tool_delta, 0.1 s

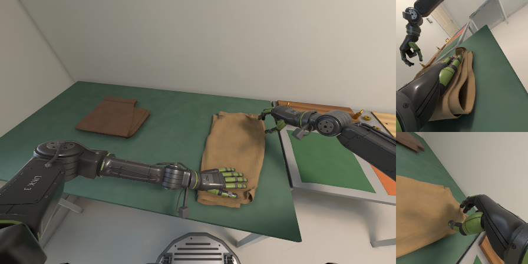R 294 456 446, -17 94 29, -46 -34 82, 44, tips 35 27 124, 25 90 125, 6 82 127, -10 39 71, -21 38 60. L 86 593 220, 34 94 6, -93 35 -12, 30, tips 56 -104 75, 27 -143 97, 4 -154 101, -18 -146 97, -40 -123 85. Base. Head 0 48. Camera 1309, 0 74 67, 100 0 0

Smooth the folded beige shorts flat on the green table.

R500500500500500500499t534561461i502548477m498567479r491579545l487540544 L500503504497500500485t500500501i500502503m502508509r500501501l500499500 B500500500
